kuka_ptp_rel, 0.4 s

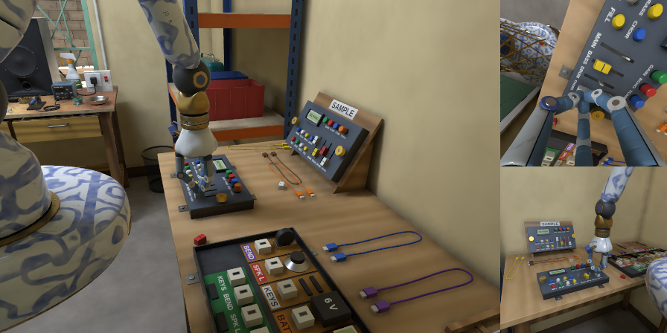R joints -39 33 -9 125 14 22 22, 375 191 58, 1 1 -100, 100 -7 1, 0, tips 0 -7 147, 6 4 146, -5 3 147. Torso joints 573. Base. Camera 270 -465 426, 30 85 -43, 95 -32 1

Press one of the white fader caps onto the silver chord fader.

PTP_REL {A1 0.26, A2 1.03, A3 0.37, A4 -0.29, A5 0.25, A6 -0.72, A7 -0.16}
